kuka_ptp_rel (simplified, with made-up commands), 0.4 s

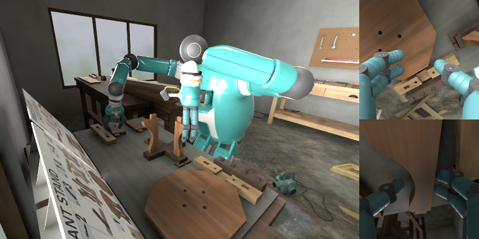R joints 109 60 -98 93 88 -83 68, 534 -262 838, 0 -30 -95, 98 -18 5, 40, tips 0 -29 145, 12 28 147, -12 28 146. L joints 102 75 -58 94 -81 103 -83, 521 287 1015, 0 0 -100, -61 -80 0, 41, tips 0 30 145, 12 -28 146, -12 -28 146. Torso joints 421. Base. Camera 870 629 1248, -63 -69 -36, -75 66 5

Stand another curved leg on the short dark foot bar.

R: PTP_REL {A1 -0.20, A2 -0.01, A3 -0.07, A4 0.29, A5 -0.21, A6 0.19, A7 0.33}
R: GRIP(35.6)
R: SET_thumb({thumb_x 0.0, thumb_y 4.3, thumb_z -0.1})
R: SET_index({index_x 0.0, index_y -5.0, index_z 0.3})
R: SET_middle({middle_x 0.0, middle_y -4.0, middle_z 0.5})
L: GRIP(40.7)
